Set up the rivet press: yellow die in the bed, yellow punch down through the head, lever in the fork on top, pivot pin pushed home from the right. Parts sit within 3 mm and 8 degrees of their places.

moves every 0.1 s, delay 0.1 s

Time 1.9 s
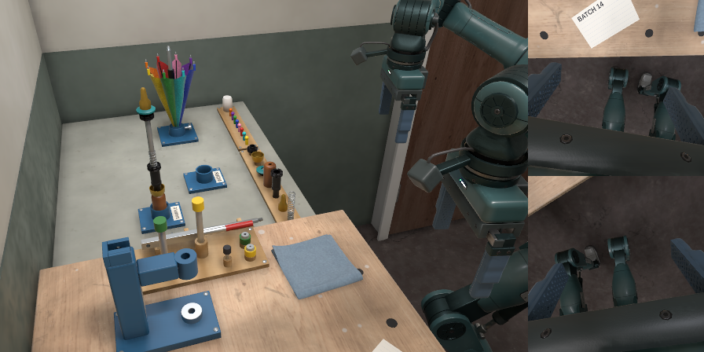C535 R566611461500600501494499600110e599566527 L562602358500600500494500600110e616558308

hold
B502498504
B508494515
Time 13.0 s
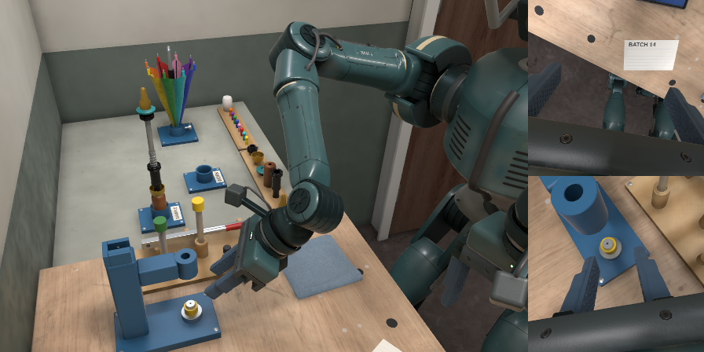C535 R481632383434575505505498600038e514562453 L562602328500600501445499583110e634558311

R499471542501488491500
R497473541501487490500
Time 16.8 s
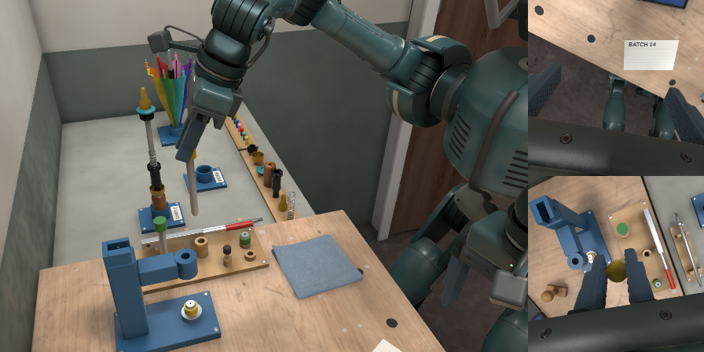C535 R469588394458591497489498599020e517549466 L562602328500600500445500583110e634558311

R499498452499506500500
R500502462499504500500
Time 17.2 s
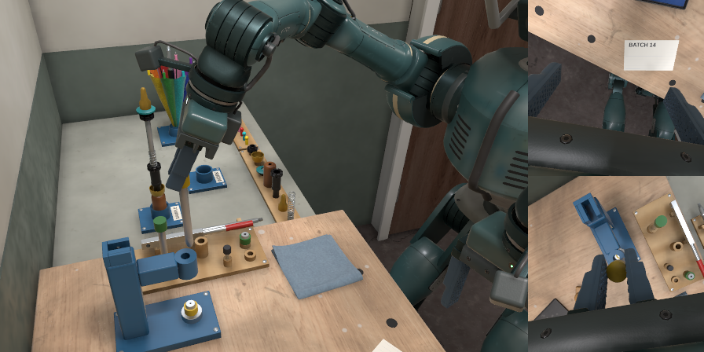C535 R469588378457590499495498600020e522552446 L562602328500600500445500583110e634558311

R499500494
R499500498
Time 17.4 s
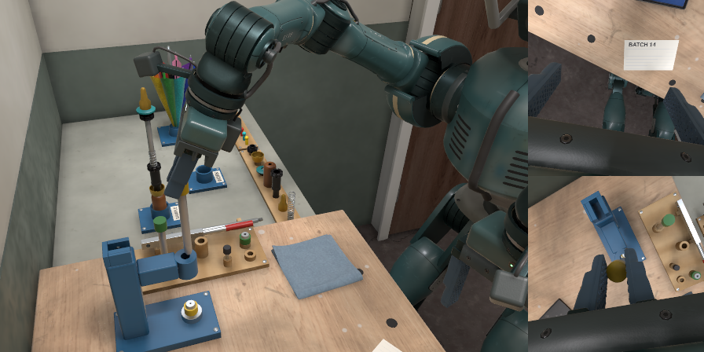C535 R469588377457590499495499600020e522553445 L562602328500600500445500583110e634558311

hold
R500500500500501500500
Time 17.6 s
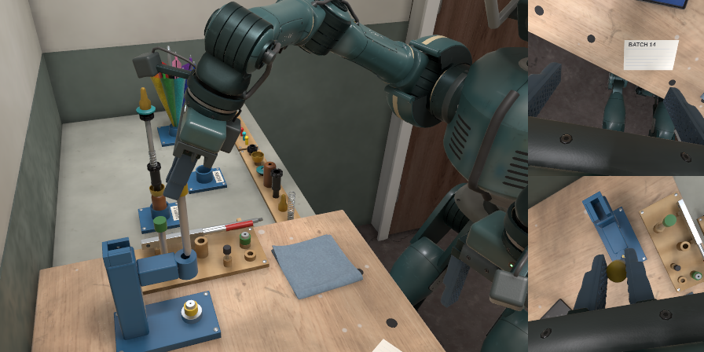C535 R469588376457590499495499600020e523553444 L562602328500600501445500583110e634558311

hold
hold
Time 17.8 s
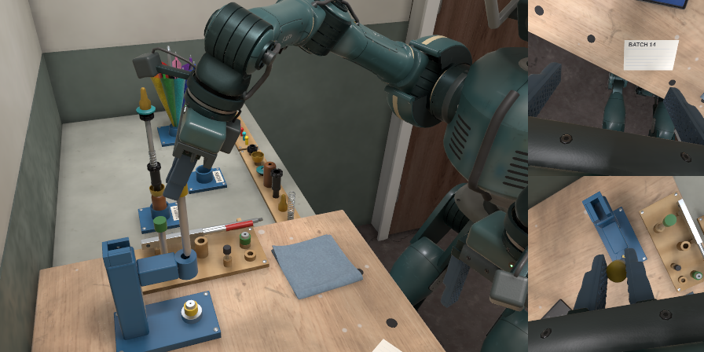C535 R469588376457590499496499600020e523553444 L562602328500600501445500583110e634558311

R498502502
R496505503
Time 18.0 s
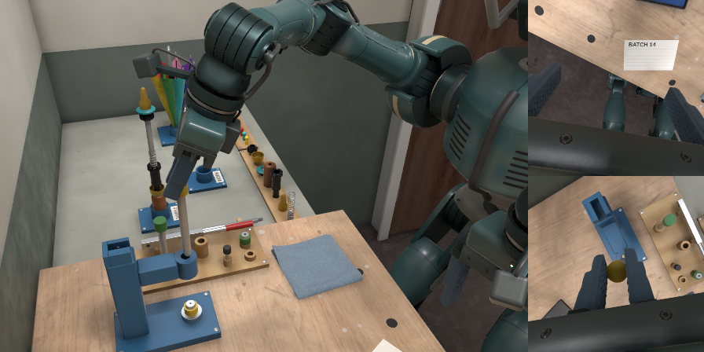C535 R469588377457590499496499600020e522553444 L562602328500600501445500583110e634558311

R496508503
R498508501
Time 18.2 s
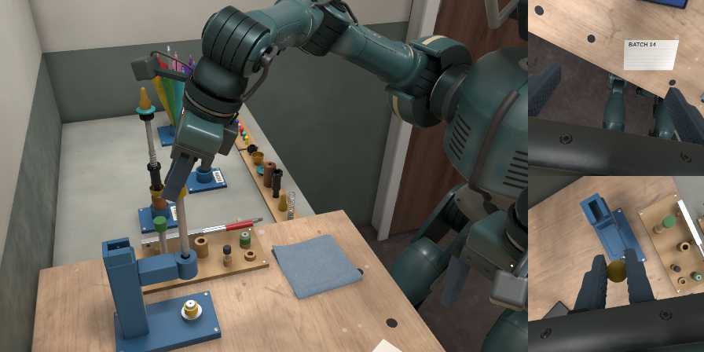C535 R468590377457590499496499600020e522554445 L562602328500600501445500583110e634558311

R500505500
hold
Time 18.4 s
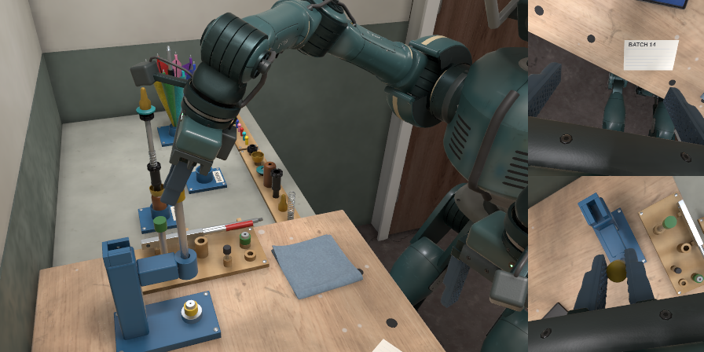C535 R467591377457590499496499600020e521554445 L562602328500600501445500583110e634558311

hold
hold
R500513501
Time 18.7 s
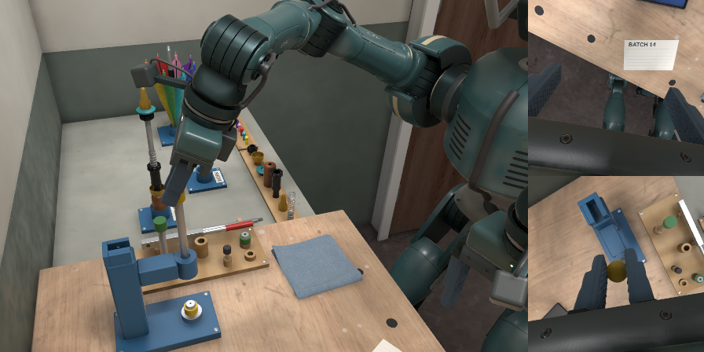C535 R468592377457590499496499600020e521554445 L562602328500600501445500583110e634558311

R500527501
R500538500
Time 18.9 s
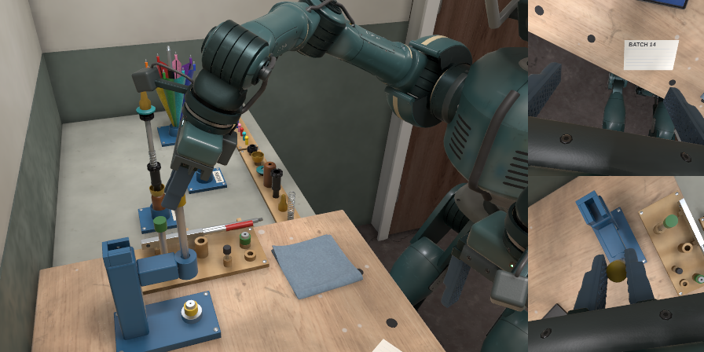C535 R468597377457590499496499600020e520556447 L562602328500600501445500583110e634558311

R500539500501500501500
R500534501
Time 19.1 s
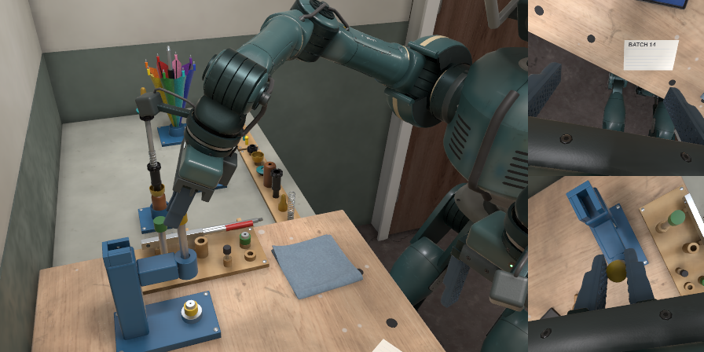C535 R468605377457590500496498600020e518558448 L562602328500600501445500583110e634558311

R500526501
R500515501
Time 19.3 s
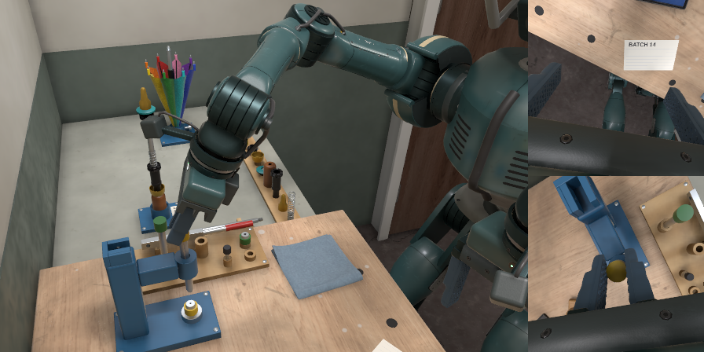C535 R468611377456590499496499600020e516560449 L562602328500600501445500583110e634558311

R500507501
hold
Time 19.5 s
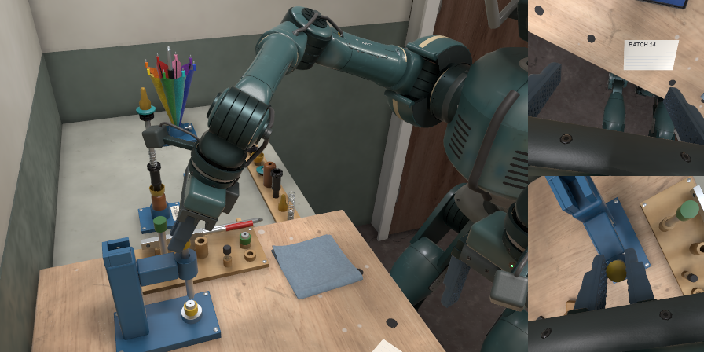C535 R468613377456590499496499600020e516561449 L562602328500600501445500583110e634558311

hold
R499500501
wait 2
R500504500
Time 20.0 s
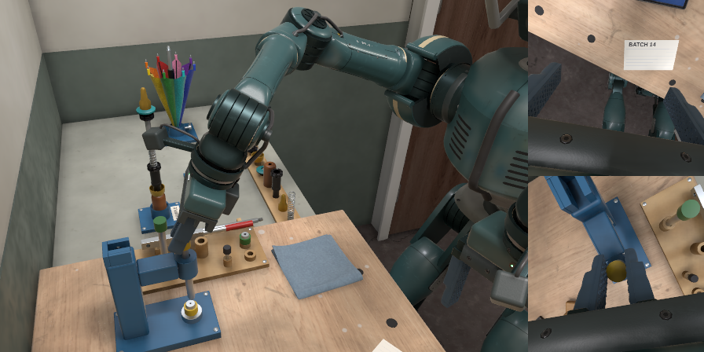C535 R468613377456590499496499600020e516561449 L562602328500600501445500583110e634558311

R500508500500500501500
R500509500
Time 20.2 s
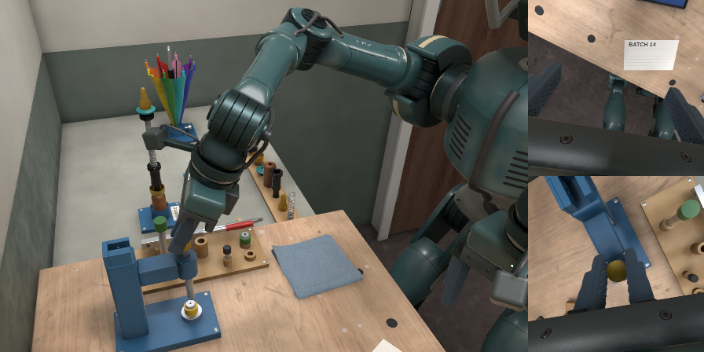C535 R468614377456590499496498600020e516562449 L562602328500600501445500583110e634558311

R500505500e501498500
hold
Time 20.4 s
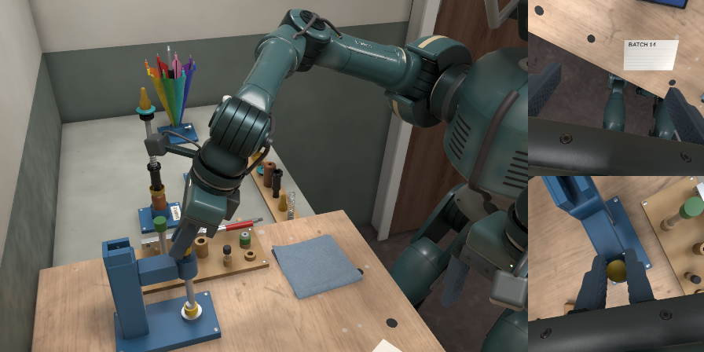C535 R468616377456590499495499600020e516562449 L562602328500600501445500583110e634558311

hold
hold
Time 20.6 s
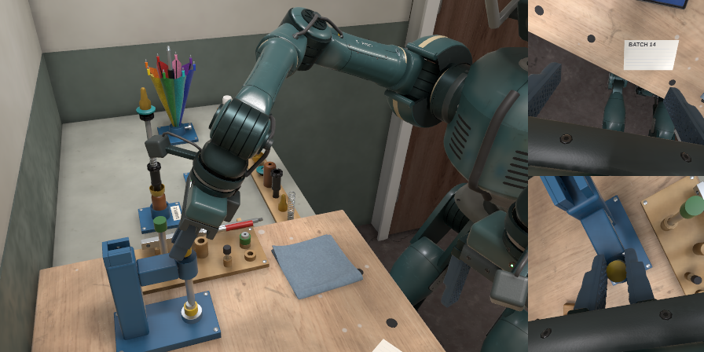C535 R468616377456590499496499600020e516561449 L562602328500600501445500583110e634558311

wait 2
R500501500500500500510
hold
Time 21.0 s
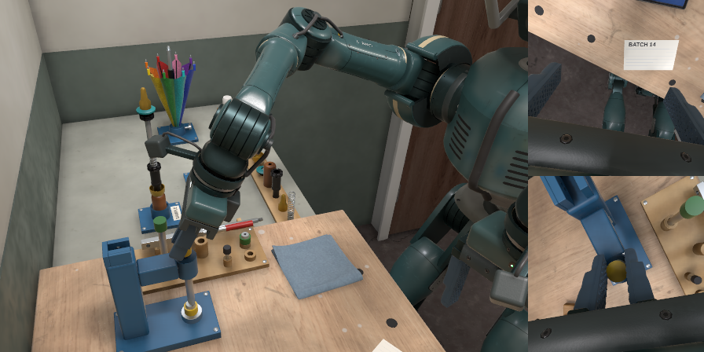C535 R468616377456590499496499600020e516561449 L562602328500600501445500583110e634558311

hold
hold
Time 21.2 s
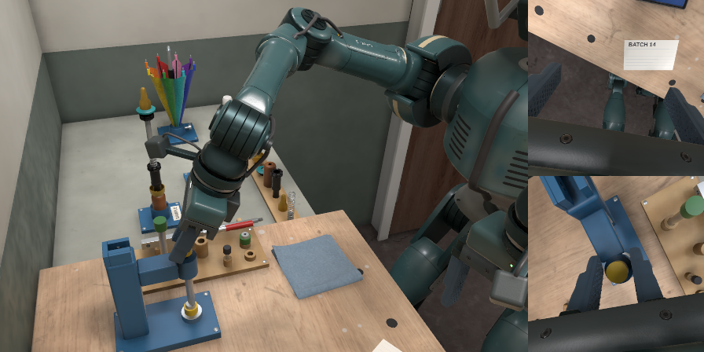C535 R468616377456590499496499600030e516561449 L562602328500600501445500583110e634558311

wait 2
R512492500500499500504
R522486504500499501492
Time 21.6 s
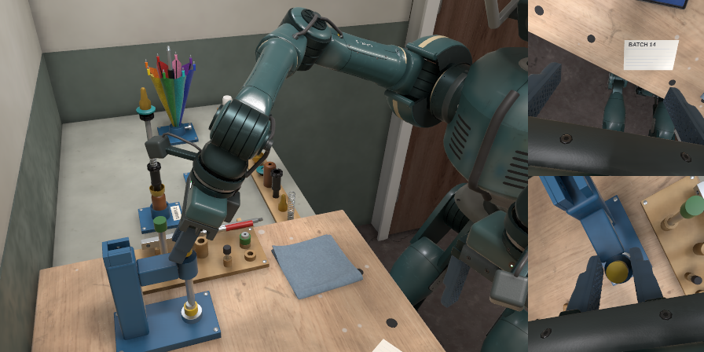C535 R468616377456590499495499600030e516561449 L562602328500600501445500583110e634558311

R522491518500498504500
R514503534500496506500
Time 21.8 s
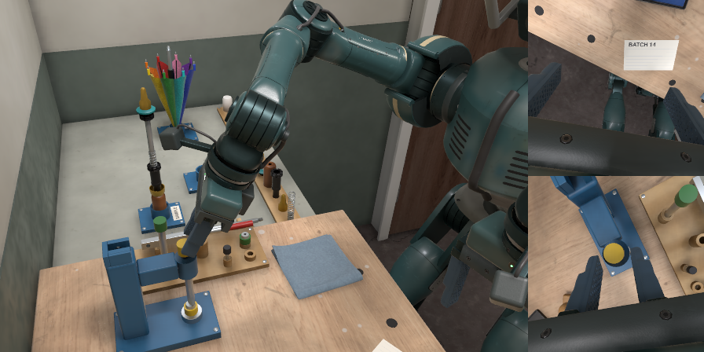C535 R474613378455589498494499600027e516558451 L562602328500600501445500583110e634558311

R504514544499494508500
R499519548498493509500
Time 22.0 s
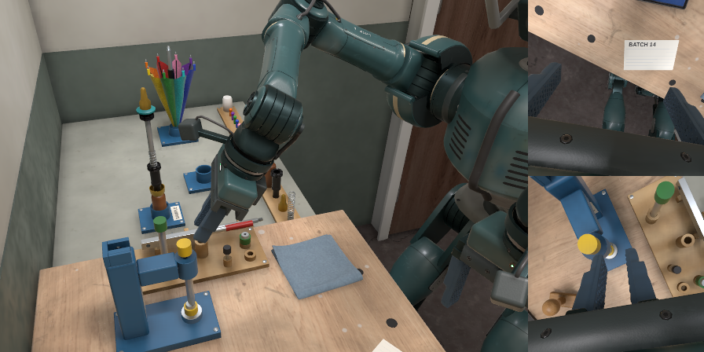C535 R476615389449586496490499599022e514555465 L562602328500600501445500583110e634558311

R497522549499493509500
R497522549499493508500
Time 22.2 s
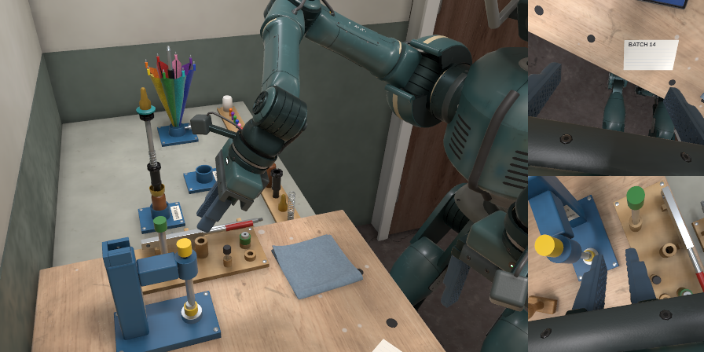C535 R475620399443582492484499599022e513556476 L562602328500600501445500583110e634558311

R496524547499493508500
R494526544499493509500e497527551
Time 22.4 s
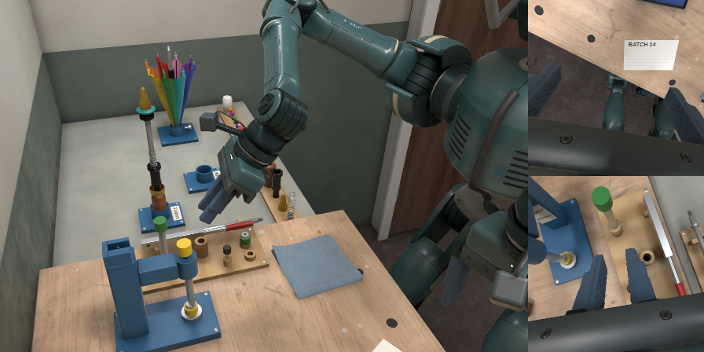C535 R474625409439579487479500598022e512558488 L562602328500600501445499583110e634558311

R490531536499494508500e496538545
R486535529499494507500e498538536
